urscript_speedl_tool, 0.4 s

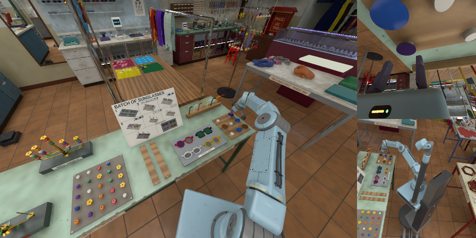R 428 653 706, -17 94 31, -87 0 -49, 53. Base. Head 15 46. Camera 713, 0 72 70, 100 0 0

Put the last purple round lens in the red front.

speedl(in_tool([0.002, 0.004, 0.062, 0.00, 0.00, 0.00]), a=5)
rq_move(67)
set_base([0.000, 0.000, 0.000])
set_head([0.00, 0.00])
